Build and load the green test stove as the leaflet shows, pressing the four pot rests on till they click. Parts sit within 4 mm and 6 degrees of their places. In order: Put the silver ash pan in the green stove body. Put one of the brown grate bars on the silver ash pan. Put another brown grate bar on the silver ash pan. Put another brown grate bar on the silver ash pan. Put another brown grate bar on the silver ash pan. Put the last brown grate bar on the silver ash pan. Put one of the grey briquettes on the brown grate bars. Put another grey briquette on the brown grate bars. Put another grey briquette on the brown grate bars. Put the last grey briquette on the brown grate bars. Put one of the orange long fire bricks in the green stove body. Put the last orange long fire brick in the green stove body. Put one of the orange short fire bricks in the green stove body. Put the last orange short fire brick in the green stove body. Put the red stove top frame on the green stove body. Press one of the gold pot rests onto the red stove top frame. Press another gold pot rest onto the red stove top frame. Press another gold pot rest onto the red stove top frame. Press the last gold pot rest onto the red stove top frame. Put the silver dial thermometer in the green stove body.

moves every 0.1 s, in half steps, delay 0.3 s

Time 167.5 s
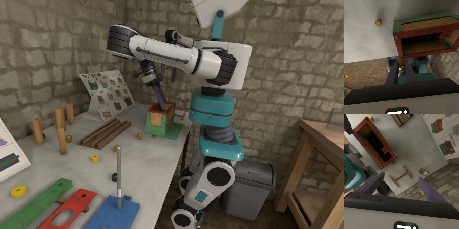C521 R497543527500600500446500584122e548487582 L500566453548587488523500597021e464497387

L500522500
L500522500
L500520500
L500526500
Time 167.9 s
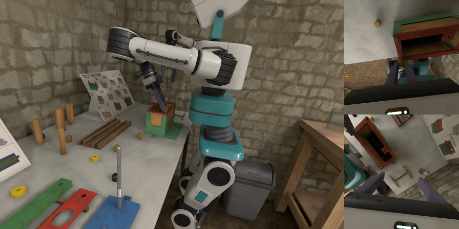C521 R497543527500600500446500584122e548487582 L500570453549587488523500597021e464498387

hold
hold
L500524500
hold
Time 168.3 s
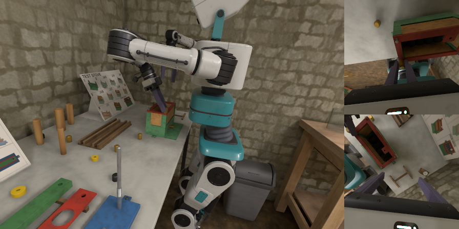C521 R498543527500600500446500584122e548486582 L500571453550586488524500597022e464500387

hold
L500516500
L500506500
L500500500
L500496500
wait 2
